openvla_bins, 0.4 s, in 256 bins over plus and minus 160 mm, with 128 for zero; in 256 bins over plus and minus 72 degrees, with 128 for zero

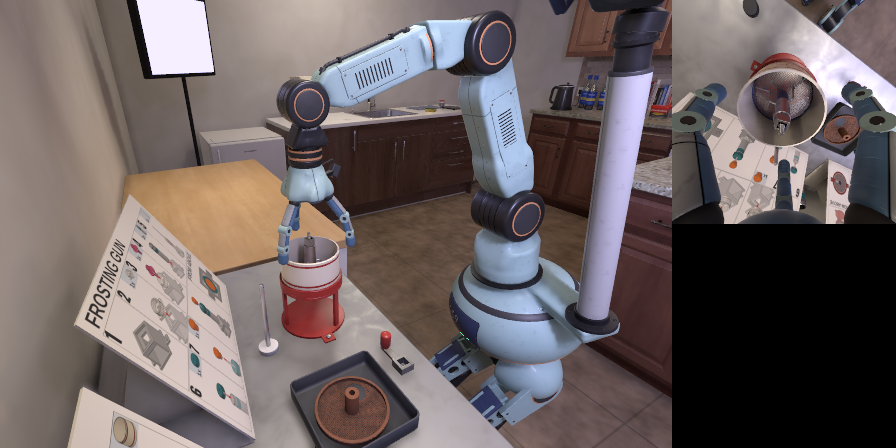R -51 30 681, 2 91 42, 46 37 -81, 138, tips 0 -77 147, 67 39 147, -67 39 147. Base. Camera 498, -2 -91 -42

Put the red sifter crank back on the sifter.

128 116 122 128 128 128 206 128 138 128 119 123 127 137 123 127 128 128 128
